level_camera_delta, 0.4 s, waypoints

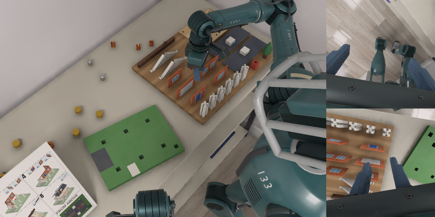R 122 895 714, 6 100 -5, -36 -3 -93, 36. L -20 852 188, 0 100 0, 18 0 98, 110. Base. Camera 1114, 0 84 54, 100 0 0

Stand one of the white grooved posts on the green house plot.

R530602457491546480500 L500500500 B500500500
